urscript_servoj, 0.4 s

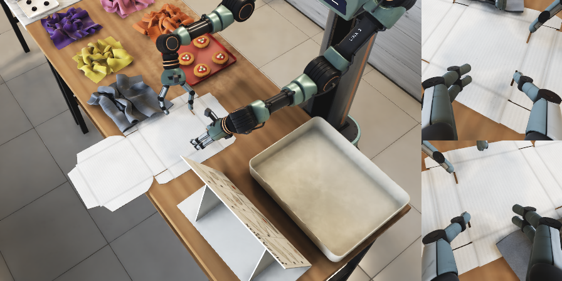R joints 39 0 55 36 -76 15, 683 -98 840, 29 58 -76, 94 -34 10, 74, tips 0 -47 145, 12 44 146, -12 44 146. L joints 39 -5 55 32 -75 17, 683 56 840, 29 -58 -76, -94 -34 -10, 74, tips 0 47 145, 12 -44 147, -12 -44 147. Torso joints 706. Base. Camera 1172 825 2133, -32 -47 -82, -80 59 -3
servoj([0.6817, -0.0076, 0.9671, 0.6310, -1.3341, 0.2634]) # right
rq_move(106) # right
set_thumb([0.000, -0.047, 0.145]) # right
set_index([0.012, 0.044, 0.146]) # right
set_middle([-0.012, 0.044, 0.146]) # right
servoj([0.6869, -0.0875, 0.9559, 0.5540, -1.3041, 0.2960]) # left
rq_move(104) # left
set_thumb([0.000, 0.047, 0.145]) # left
set_index([0.012, -0.044, 0.147]) # left
set_middle([-0.012, -0.044, 0.147]) # left
set_torso([0.706])
set_base([0.000, 0.000, 0.0000])

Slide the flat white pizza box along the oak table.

servoj([0.6821, -0.0072, 0.9711, 0.6314, -1.3384, 0.2659]) # right
rq_move(107) # right
set_thumb([0.000, -0.045, 0.145]) # right
servoj([0.6880, -0.0885, 0.9596, 0.5527, -1.3080, 0.2982]) # left
rq_move(107) # left
set_thumb([0.000, 0.046, 0.145]) # left
set_index([0.012, -0.045, 0.147]) # left
set_middle([-0.012, -0.045, 0.147]) # left
set_base([0.000, 0.000, -0.0001])
